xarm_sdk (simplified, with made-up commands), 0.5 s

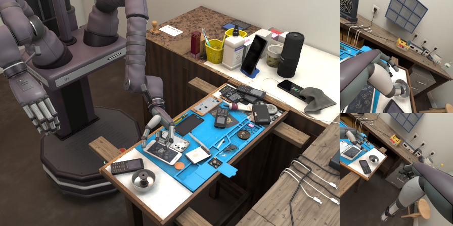R 537 -417 249, 0 0 -100, 100 0 0, 114, tips 15 -24 137, 21 109 141, 4 109 141, -13 110 136, -28 111 118. L 764 -184 110, 31 -86 -42, -94 -34 1, 26, tips 15 -12 140, 16 -72 141, 7 -35 79, -9 -32 70, -22 -32 63. Camera 1359 -701 933, -54 54 -65, 71 70 -1
right.set_servo_cartesian([537.0, -417.5, 249.1, -179.8, 0.0, 90.0])
right.set_gripper_position(850)
right.move_thumb(15.1, -24.4, 137.4)
right.move_index(21.0, 109.2, 140.6)
right.move_middle(3.9, 109.5, 140.5)
right.move_ring(-12.5, 110.0, 135.9)
right.move_little(-28.1, 111.1, 118.1)
left.set_servo_cartesian([764.2, -183.9, 109.9, 178.7, -65.4, -68.6])
left.set_gripper_position(197)
left.move_thumb(15.3, -11.7, 139.6)
left.move_index(15.5, -71.7, 140.6)
left.move_middle(6.9, -34.6, 79.5)
left.move_ring(-8.9, -32.5, 69.6)
left.move_little(-22.4, -31.9, 62.7)

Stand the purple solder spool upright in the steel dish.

right.set_servo_cartesian([537.2, -417.7, 249.0, -179.9, 0.0, 90.0])
left.set_servo_cartesian([760.0, -173.6, 126.6, 178.5, -65.4, -68.7])
left.set_gripper_position(198)
left.move_thumb(15.4, -11.4, 139.6)
left.move_index(15.6, -71.7, 140.6)
left.move_middle(6.9, -35.0, 78.9)
left.move_ring(-8.9, -32.8, 68.9)
left.move_little(-22.4, -31.9, 62.8)
